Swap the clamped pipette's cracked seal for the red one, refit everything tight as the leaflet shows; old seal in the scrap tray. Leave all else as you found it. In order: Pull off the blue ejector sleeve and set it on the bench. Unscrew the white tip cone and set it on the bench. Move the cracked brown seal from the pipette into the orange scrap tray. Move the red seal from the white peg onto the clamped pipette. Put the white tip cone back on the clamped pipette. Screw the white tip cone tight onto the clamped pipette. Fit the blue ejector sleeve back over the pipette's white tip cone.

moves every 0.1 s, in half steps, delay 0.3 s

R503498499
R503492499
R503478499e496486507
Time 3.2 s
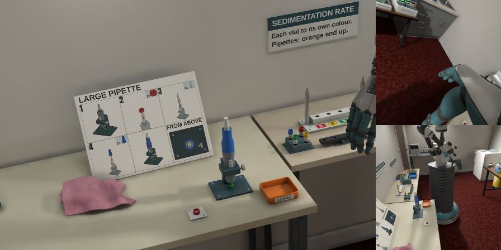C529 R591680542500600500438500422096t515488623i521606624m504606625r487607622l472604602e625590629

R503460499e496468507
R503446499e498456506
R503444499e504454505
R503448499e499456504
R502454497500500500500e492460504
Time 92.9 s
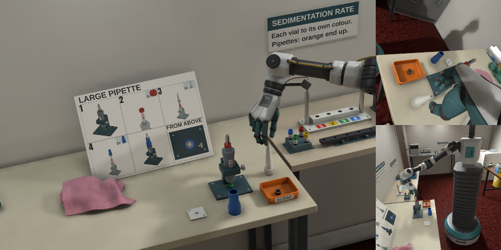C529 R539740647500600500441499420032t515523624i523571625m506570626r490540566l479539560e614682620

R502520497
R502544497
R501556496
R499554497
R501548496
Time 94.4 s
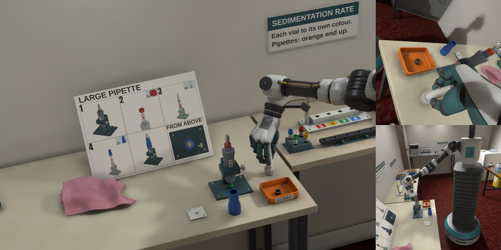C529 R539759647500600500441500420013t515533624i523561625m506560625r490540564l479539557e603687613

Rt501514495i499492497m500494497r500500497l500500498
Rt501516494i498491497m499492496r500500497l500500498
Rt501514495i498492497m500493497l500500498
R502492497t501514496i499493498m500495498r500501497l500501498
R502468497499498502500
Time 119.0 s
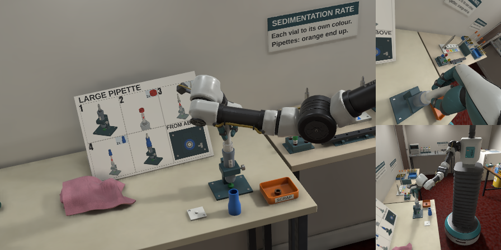C529 R508721628500600500571500570012t513533625i524560626m506559625r490543556l478542551e560678575

R499496497500436500500t502493499i500508499m500507499r500499502l500499501
R502496497500424500500t502495500i499507499m500507500r500498503l500498503
R502496497500410500500t501498500i500503499m500506500r500498507l501498506
R504496498500398500500m500501500r500500504l500499504
R504496498500392500500i500498500m500499500r500500502l500500502
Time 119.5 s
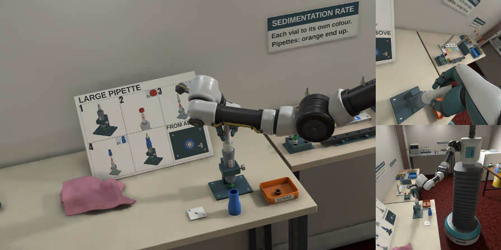C529 R507721628500600500553500585025t514526624i524567626m506566625r490543557l478541552e568689574

R504496498500390500500i500499500r500500502l500500502
R504496498500390500500
R501494498499390502500r500500502
R501494498499390502500r500500502l501500501
R501496498499390502500
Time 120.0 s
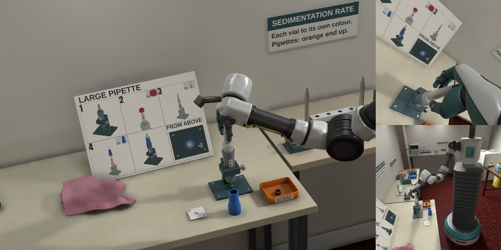C529 R507722628501600500461501592027t514526624i524568625m506568625r490541563l478540557e589704582

R501496498499392502500r500499501
R501494498499394502500r500499501l500499501
R501494498497400501500
R500494500497402501500
R500496500497404501500
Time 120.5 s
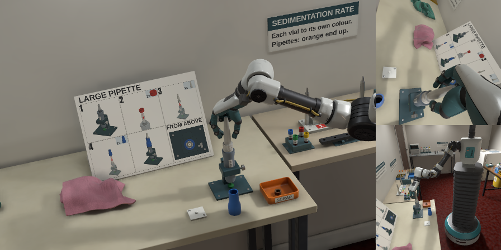C529 R508722628501600501401501517027t514526624i524567625m506568625r490541565l479540559e604697603

R500496500500404500500
R499494497500412500500t501505500i500495500m500495500
R499494497499428502500
R499494497499440502500t500505500i500495500m500495500
R503496499500444500500t500504500i500495500m500495500
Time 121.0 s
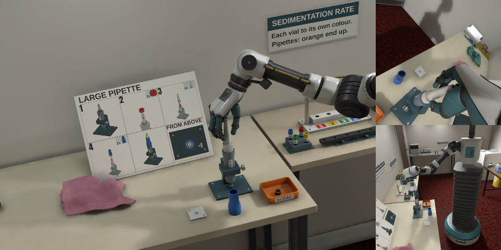C529 R507722629501600501430501429024t515527624i524566625m506566625r490540566l478539559e589684607

R503494495501456498500t500499500i500499500m500495500
R504494493503478499500m500495500
R505496496t500507498i499496499m500499499
Rt501515496i499493498m500498498r500500497l501501498
Rt501513497
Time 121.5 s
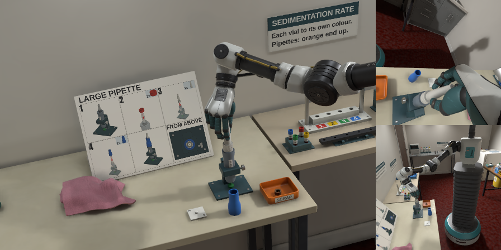C529 R507721629500600500465500406016t515529625i524562626m506559626r490540566l478539559e573672602

Rt501512497i499493498m500496498r500500497l501501497
R503496495500504500500t501515495i498491497m500494497r500500497
R502496497500522500500t502517495i498490497m500493497r500500497l500500498
R504496498500544500500t502518494i498490497m500493497r500500497l500500498
R505496496500554500500t503519494i498489497m499492497r500500497l500500498
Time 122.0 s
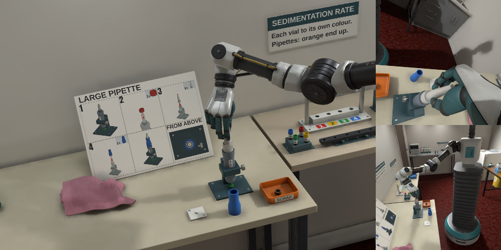C529 R507722629500600500465500406013t515532624i524561626m506559625r490540562l479540556e573672602

R505496496500558500500t503521492i498488496m499491496l500501498
R504496498500572500500t504524491i497487495m499489495r500501497l500501498
R502496497500588500500l500501498
R503496495501594503500t505523491l500501498
R503496495501596503500r499501499
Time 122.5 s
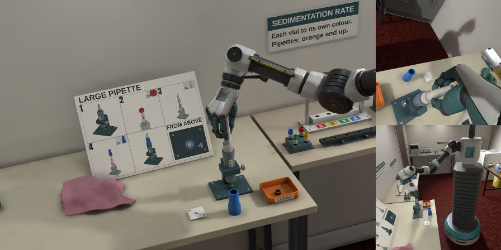C529 R507722629501600500424501435012t514533624i524561626m505559625r490541558l478541553e591686607

R502496494500598500500
R499496494500602500500
R499496494500606500500i498486495r500502499
R499496494501608498500
R499496494501610498500
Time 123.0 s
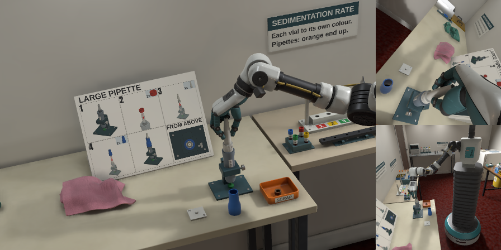C529 R508722629500600500400500509012t514533624i523561626m505559625r490542556l478542551e604698602

R498496496501612498500
R498496496501612498500
R498494496501612498500
R498494496499610497500
R498494496499610497500t507523491
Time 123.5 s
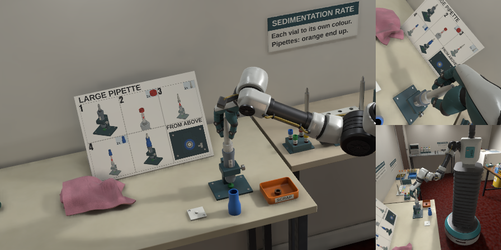C529 R508722629500600499454500589011t513533624i524561626m505559625r490543555l478542551e587703580

R498494496501604498500
R499494497501592498500
R499494497500580500500t513523492
R501494496498564499500
R501492496498538499500t517523492
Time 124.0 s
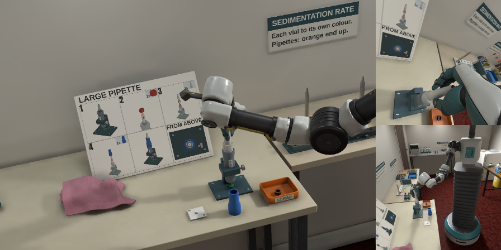C529 R507722629500600500554500584010t508534623i524559625m505560625r490543555l478542551e566687574

hold
Rt516522491m500486493
hold
Rt511515495i498492497m500491496
R502494497500500500500t502504499i499498499m500498499
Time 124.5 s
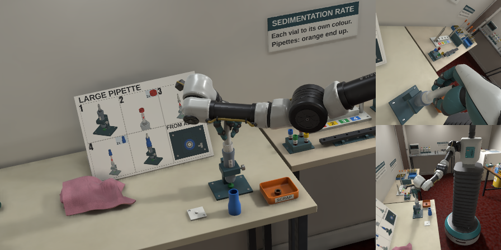C529 R507722629500600500576500565010t510534623i525559625m505561626r490543555l478542551e559676575

Rt499499500i500502500m500502500
R503494495500500500500t500497500i500503500m500503500
Rt501493500i500507500m500506500r500499501l500500501
Rt504489501i500511500m500510500r500498504l500498504
Rt504492501i499511500m501506500l500499503
Rt504496500i499505500r500498506l501498505
Rt502499500i499500500r500500504l500500503
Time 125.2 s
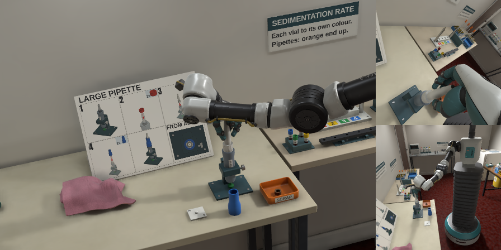C529 R507721628500600500576500565026t511527624i525567625m505569626r490542557l478541552e559676575

Rr500500504l500500503
Rr500500502
R504496498r500500502l501500501
Rt501500500r500500502l501500501
R504496498
Rr500499501l500499501
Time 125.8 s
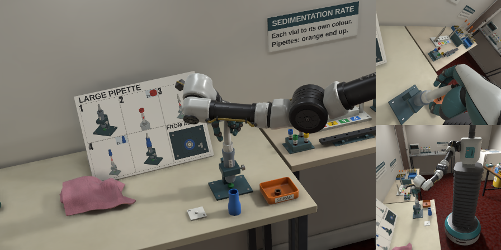C529 R507721628500600500576500565034t514522624i524571625m506572626r490541565l478540558e559676575

hold
Rt500502500i500498500m500497499
Rt500504500
R503496499t500501500i500499500m500498500
R503496499500480500500t500505499i500498499m500498499l501500500
R504496498500452500500t500501500i500499500m500499500
R505496496500432500500t500505499i500498500m500497499
R504496498502418501500t501514496i499493499m500493498r500500497l500501498
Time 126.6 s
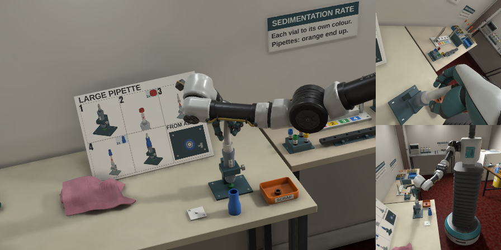C529 R507721629500600499573500569028t515525624i524569625m506569625r490540566l478539559e561678575

R502496497501406503500t500499501i500499501m500500501r500501500l500500501
R504496498500398500500i500501501r500500501l500500501
R504496501500394500500t498493502
R503496499502396501500t499497500
R501496498501394503500t500499500
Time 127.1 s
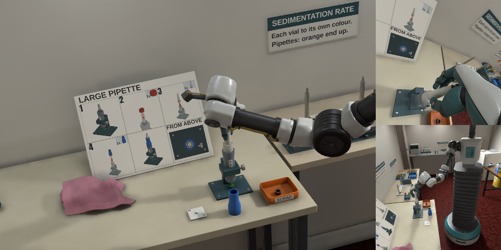C529 R508721628500600499494501600024t515528625i524567626m506567625r490540566l479539559e578698575

R502496497499396502500
R502496497500396500500t500505500i500495500m500496500
R501496498499396502500t500506500i500494500m500494500
R501496498499396502500t500506500i500494500m500494500
R501494498499430502500t500505500i500498500m500494500
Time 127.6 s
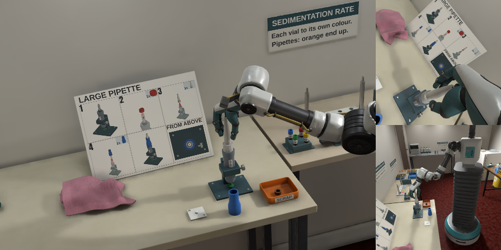C529 R508721629501600500420500559024t515527625i524566626m506566626r490540566l479539560e598703591

R501496498497472501500m500499499
Rt500508498i499492498m500496498r500500499l500500499
Rt501516494i498488496m500492496r500500497l500500497
R502496497500502500500t502518493i498488496m500491496l501500497
R502496497500532500500t502520493i498488496m500490496r500500497
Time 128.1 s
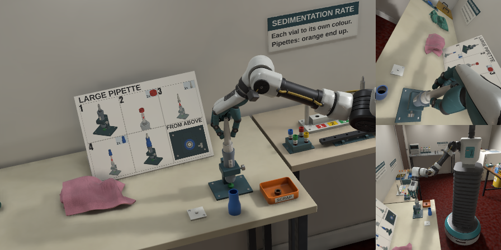C529 R508721629500600500401500512014t515533625i524562626m506561625r490540566l478539559e604697603

R502496497500572500500t502522491i498487495m500490495r500500497l501501498
R502496497500592500500t504523491i497487495m499489495r500500497l501501498
R501496498501598498500t507524491i497487495m499487494r500500497l500500498
R501496498501600498500t510523491r500500497l500500498
R503496499501596498500l500500498
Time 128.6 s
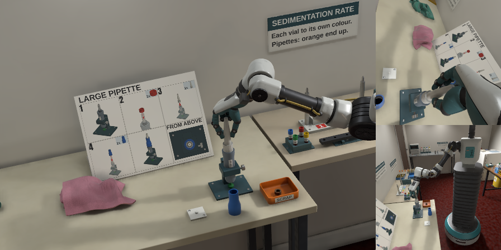C529 R508721628500600499414500552011t510534623i524560626m506561625r490540561l479540555e600703594

R503494499501566498500t514523491r500501498l500501498
R503494499501528498500t517522491m499486493l500501498
R506494499
Rt519522491r499501499l500501499
Rt515519493i497488496m500492496
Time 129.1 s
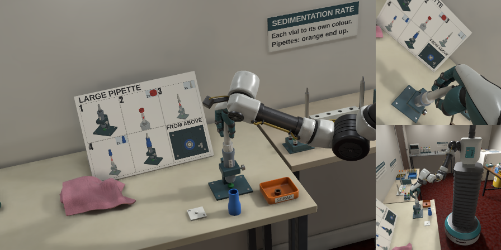C529 R508722629500600499464501593008t507536623i525559625m506559624r490541558l478541552e587703580

Rt505508498i498494498m500498499r500501500
Rt498499500i500499500m500502501r501499501l500499500
Rt498497500i500501500m500504501
R499496497500498500500t500495500i500504500m500506501
Rt504488500i499511499m501513500r500500502l501499502
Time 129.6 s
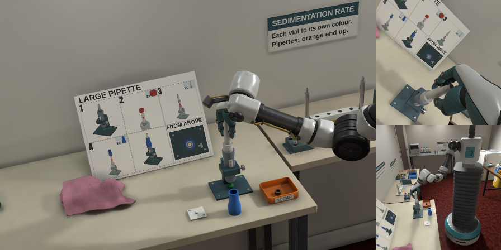C529 R508721629500600500464500593010t507535623i525561626m505559624r491541557l478541551e587703580

Rt506489501m501514500r499499502l501499505
Rt506493501i499506500m501507500r499501505l500500504
Ri499501500m500501501r500500504l500499503
R504494498t502499501m500498501r500499503l500500502
R502480497r500500502
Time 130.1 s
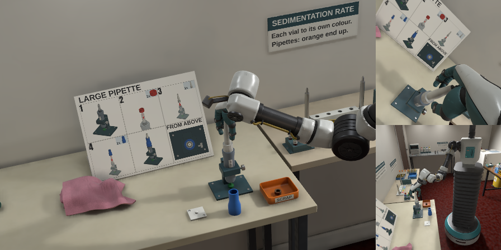C529 R507721628500600500463500593035t512523624i524572625m506573625r490540561l479540555e587703580

R501460498500496500500t501496500i500504500m500503500r500500502l500500502
R501440498500490500500
R501428498500486500500r500500502l500500502
R501428498502486501500l501500501
R502436497502486501500
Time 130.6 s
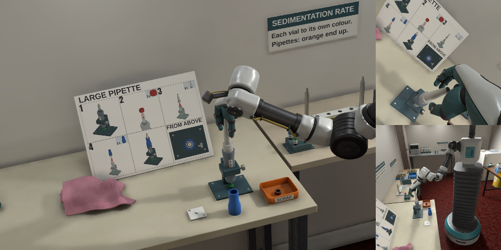C529 R507713628500600499459501591041t514519624i524575625m506575625r490540565l478539558e586701582

R497448491502486501500
R488460482503488502500
R477490463508486506500
R471526444512482508500
R478558432513478509500
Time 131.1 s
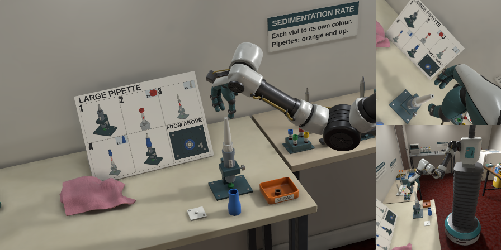C529 R506700627499600501449498586042t515518624i524576625m506575625r490540566l479539559e582697584

R490576433513476509500
R507588437512476511500
R517592444513476513500
R527592450512476515500
R530592455510476514500
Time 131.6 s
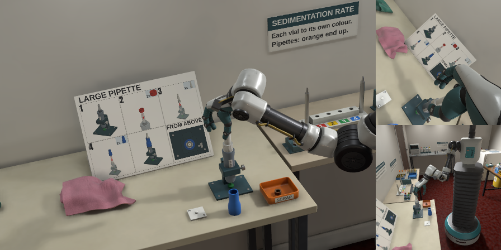C529 R502718610489599512432483572042t515518624i524576625m506575625r490540566l479539559e590709568

R531584465509478511500
R528576473508480510500
R520562482506484509500
R512552489504486508500
R506530495503492507500
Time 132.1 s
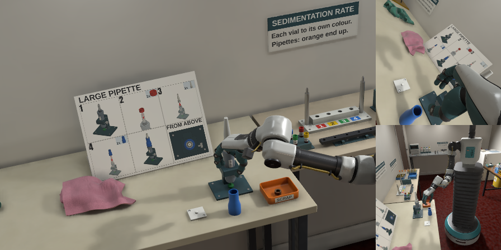C529 R508741601475595517422470554042t515518624i524576625m506575625r490540566l479539559e613718560

R504512498
hold
hold
hold
hold
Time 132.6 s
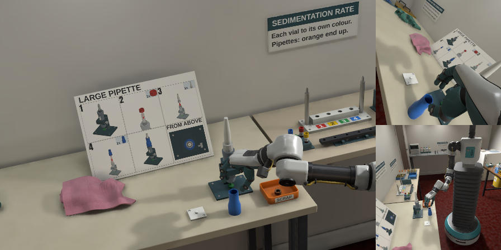C529 R509747601471594518420466550042t515518624i524576625m506575625r490540566l479539559e620719559

R498496499
R496498499
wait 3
R501516496
R501536496
R501544496
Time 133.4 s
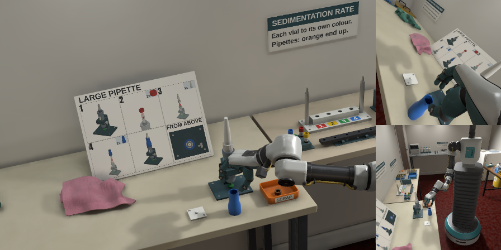C529 R509747601471594518420466550042t515518624i524576625m506575625r490540566l479539559e619719560

R499536497t500505500i500496500m500495500
R501526498
R501516498i500496500m500495500
R501508498t500503500i500496500m500495500
Rt500503500i500496500m500495500
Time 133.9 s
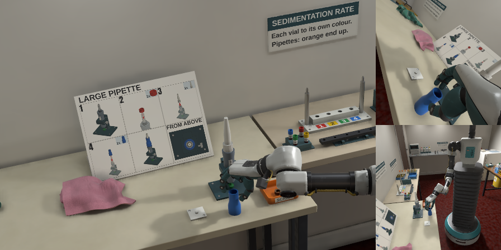C529 R509757600471594518420466550035t515522624i524573625m506571625r490540566l479539559e619719559

Rt500503500i500496500m500495500
Rt500503500i500496500m500495500
Rt500499500i500496500m500500499
Ri500496500m500500499
Rt501507499i499498500m500496499
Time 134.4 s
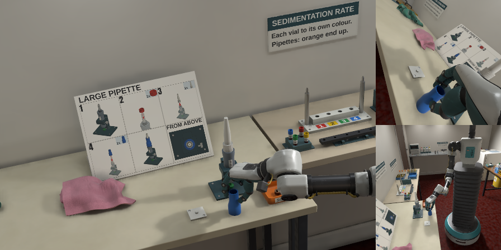C529 R509758600471594518420466550026t515524624i524566625m506565626r490540566l479539559e619719559

Rt502522494i499493497m500489496r500500498l500500498
Rt503530490i498488496m500486494r500500497
Rt503527491r500500497l500500497
Ri498488496m499486494r500500497
Rt502526491r500500497l501501498
R501494498r500500497l501501498
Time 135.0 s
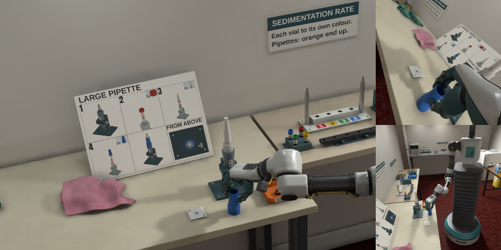C529 R509758600471594518420466550021t515527624i524564625m506564625r490540564l479539557e619719559

R501470498
R500440500m500487495r500500497l500500498
R499412502501500498500
R498398503r500501498l500500498
R497390508499500497500t502528489i498488496m500486494l500501498
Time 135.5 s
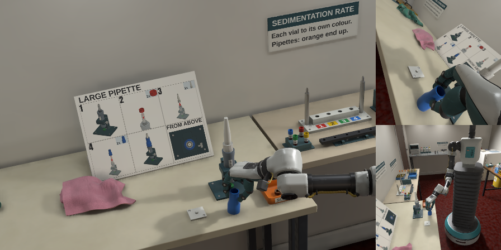C529 R509752600471594518421466550021t515527624i524564625m506563625r491540560l479540554e619719559

R499390512r499501499
R500392517499500497500r499501499
R499392523499500497500t502528490
R498394528
R498396532499500497500r500501499
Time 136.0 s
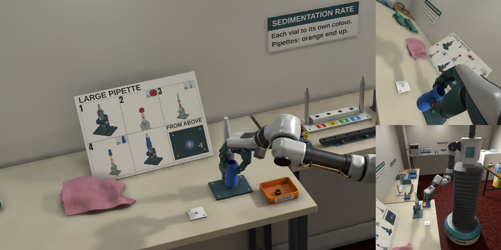C529 R509725604473595517420468550021t515527624i524564625m507563625r490541557l479541551e613718565

R497400539
R498404545499500497500t503529489r500502499
R498418549
R498430552501500498500t503531488i498487496m499485493
R500450550501500498500
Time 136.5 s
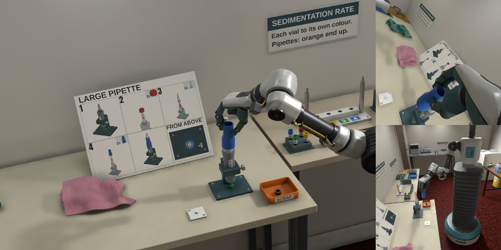C529 R508701612475595517419470551021t515527624i524564625m507563625r490542556l479541551e602709582

R500468546
R499494533
R499512519500500500500
R502514508
hold
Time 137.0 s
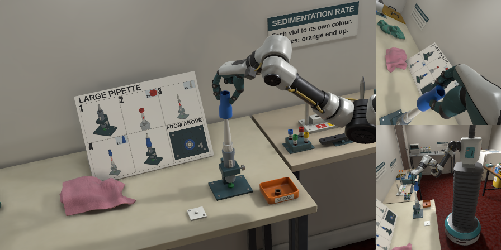C529 R508688626476596517419471550021t515527624i524564625m506563625r490543556l479541551e601700599

hold
hold
hold
hold
R501496496
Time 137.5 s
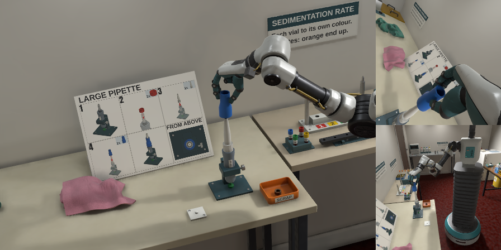C529 R508690628477596517419471551021t515527624i524564625m506563625r490543556l479541551e602700600

R502496494
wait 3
R501524498501500498500t503534486i498485495m499483492
R499554497
R499576497499500497500m499482492
R501580498t504535485
R501578498
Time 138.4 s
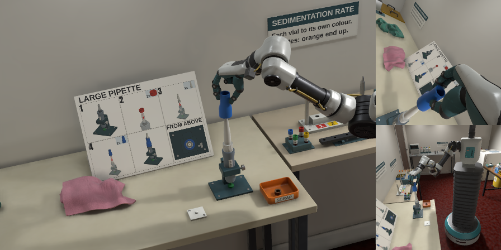C529 R508696628477596517418472550020t515527624i525563625m506563625r490543556l479541551e604702598

R502572497
R502558497
R501544498
R499532497t505536484i496484494m499481490
R501524496t506540481i496482493m498479489
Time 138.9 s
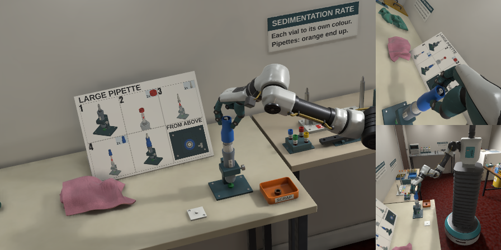C529 R508716628478596517418472551020t514528624i525563625m507563625r490543556l479541551e611707592

R501520496
R501522498
R499524502i497478492m506483492
R496528499
R494528498
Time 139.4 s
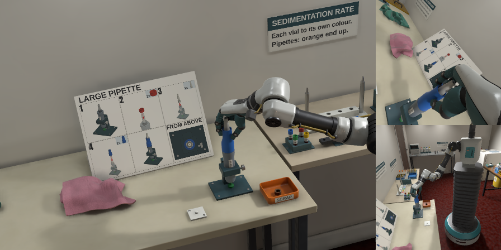C529 R508721628477596517418472550017t515531623i524566625m499560624r490543556l479541551e612709590

hold
R491528492i493478492m499481490
hold
hold
hold
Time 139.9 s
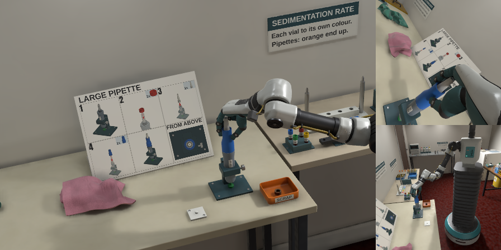C529 R509722629477596518419471551018t519531623i528566626m507562625r490543556l479541551e612709590

R495514494
R495502494
R496496492
R496490492
hold
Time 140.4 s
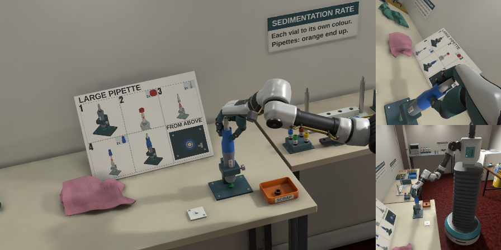C529 R509722629478596517418472551019t517531623i525567626m508565626r490543556l479541551e612709590

R497490491
hold
hold
R496492492t501520493i497488497m498488495
R496494492502496501500t501500500i500500501m500499500
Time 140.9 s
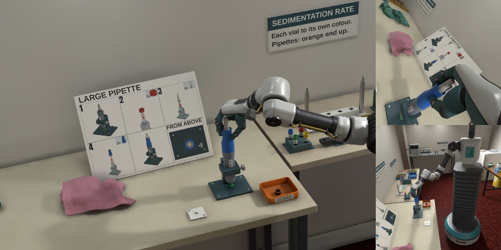C529 R509721629479596517418473551019t517531623i525567626m508565626r490543556l479541551e612709591

Rt500498500i500502500m501502500
R497496493501498503500t500496500i500504500m501504500
Rt500490501i500510499m501511499r500499502l500499502
R498490496t500497501i499502500m500503499r500500503l500498502
R499462497t499488500i499510499m499511498r500500504l500498505
R501432498t499487500i499510499m499511499r500500504l500500504
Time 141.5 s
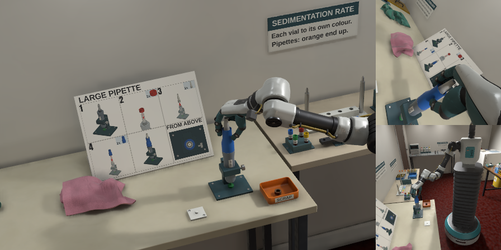C529 R508721628478596517418472550036t516523624i525574626m508574626r490543557l478541552e613709590

R501416498r500498506l501500502
R504414498m499504500r500497504l501500502
R514422490r500498503l500500502
R528434480501502503500r500500502l500500502
R544444472501502506500r500500501l500500502
